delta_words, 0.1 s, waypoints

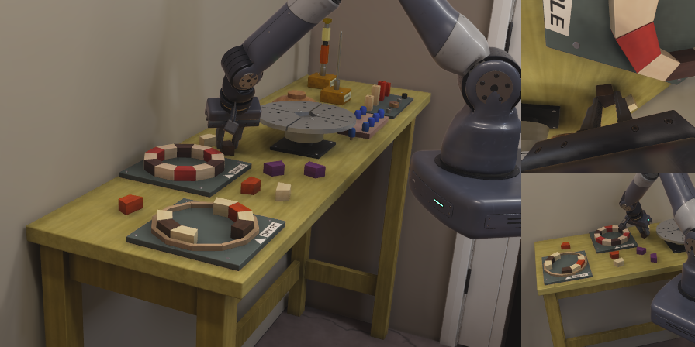R -47 527 1585, -12 87 48, -97 1 -26, 25. Base. Camera 552, 2 35 94, 100 -5 0

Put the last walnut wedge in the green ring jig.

R up 7 ccw 1 close 4 B500500500
